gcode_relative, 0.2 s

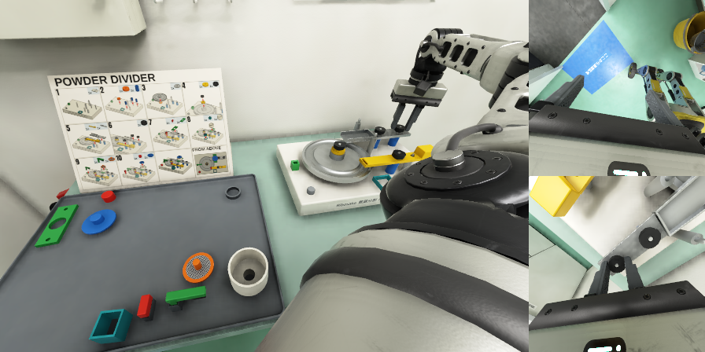R 180 -755 119, 0 0 -100, 91 41 0, 27. L 215 440 197, 0 0 -100, 0 -100 0, 110. Base. Head -47 42. Camera 97 -61 421, 51 -55 -67, -73 -68 0

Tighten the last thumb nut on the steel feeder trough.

T1 G91 G1 X0.0 Y0.0 Z0.0 A0.1 B0.0 C-22.9 S15.9
